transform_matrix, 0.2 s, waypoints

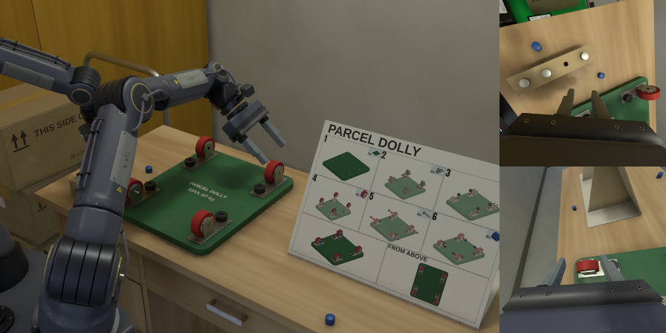R 639 -200 865, 11 -72 -68, -98 1 -17, 66. L 440 118 842, 33 1 -94, 87 -39 30, 32. Base. Camera -411 -912 1550, 70 52 -50, 59 -81 -2
right matrix: -0.134 -0.985 0.111 0.639 -0.693 0.013 -0.721 -0.200 0.708 -0.174 -0.684 0.865; gripper: 0.066
left matrix: 0.361 0.871 0.333 0.440 0.922 -0.386 0.010 0.118 0.137 0.304 -0.943 0.842; gripper: 0.032
base: 0.000 0.000 0.000

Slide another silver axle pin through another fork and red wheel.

right matrix: -0.134 -0.985 0.111 0.638 -0.693 0.013 -0.721 -0.200 0.708 -0.174 -0.684 0.865
left matrix: 0.401 0.810 0.427 0.458 0.786 -0.544 0.293 0.145 0.470 0.218 -0.855 0.843
